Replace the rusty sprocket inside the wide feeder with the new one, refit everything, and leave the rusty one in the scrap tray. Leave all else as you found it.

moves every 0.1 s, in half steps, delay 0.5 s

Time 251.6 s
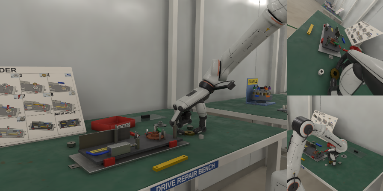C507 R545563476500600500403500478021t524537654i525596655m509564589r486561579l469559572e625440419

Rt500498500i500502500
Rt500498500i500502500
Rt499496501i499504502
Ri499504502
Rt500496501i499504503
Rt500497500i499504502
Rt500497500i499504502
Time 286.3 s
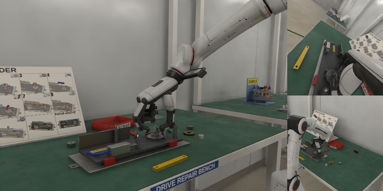C507 R510550444499600499405499467018t524539655i524595656m508562605r486556591l469555584e618440411

R533496593500496498500
R535500595500496498500
R537502593500496498500
R537504593502496498500
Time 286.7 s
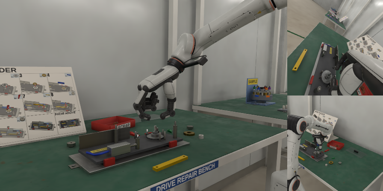C507 R512540450499600500406499467018t524539655i524595656m509562605r486557593l470555584e621439410

R533518585502496498500
R528536573
R520556549
R511564528
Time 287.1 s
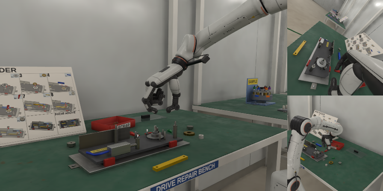C507 R520540471499600499407499464018t524539655i524595656m509562605r486557594l470555584e618442419

R506552508502498500500
R504532500
R502514498
R502502498
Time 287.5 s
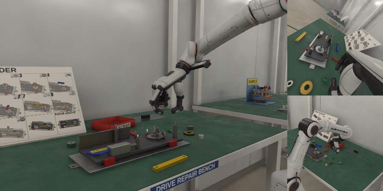C507 R526547487500600499408499462018t524539655i524595656m509562605r486557594l470555584e615447429

hold
hold
R504506494500502500500t500502500i500497500
R504516488t500505500i500495500
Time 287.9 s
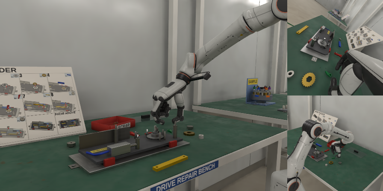C507 R526556488500600500408500461018t524539655i524595656m509562605r486557594l470555584e613449432

R506526486500502500500
R506532490i500496500
R504526494t500499499i500498499
R502514498t500504498i501493497m500500497r500500497l500501497
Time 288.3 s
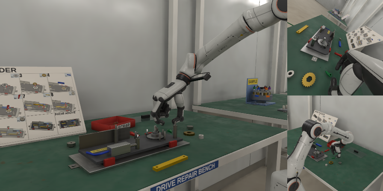C507 R526557488500600500408500462017t524539655i524594657m509562605r486557594l470555584e613449432

R502506498t500498500i500500501m500500501r500500501l500500501
R504504498500502500500t501503499i501496499m500500499r500500499l500500499
Rt501506499i501494499m500500496r500500496l501500496
Rt501505499i501495499r500500496l501501496
